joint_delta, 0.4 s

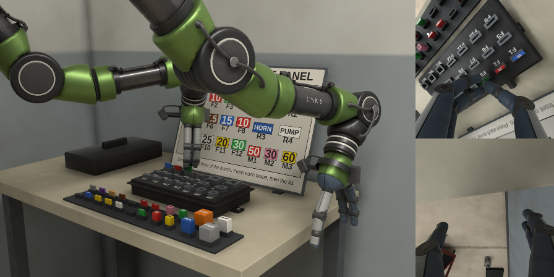R joints 18 37 40 -13 -116 -19, 569 -400 5, 0 0 -100, 100 0 0, 126, tips 0 -75 146, 12 74 147, -12 74 147. L joints -29 28 70 -29 -93 -109, 571 -20 75, -19 -9 -98, 68 71 -20, 1, tips 0 8 143, 12 -14 146, -12 -6 144. Torso joints 753. Base. Camera -225 -773 376, 73 64 -22, 66 -75 -1

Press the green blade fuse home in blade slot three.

R500500499500501500500 L488452578501584366509t500506503i500500500m500494503 B500500500
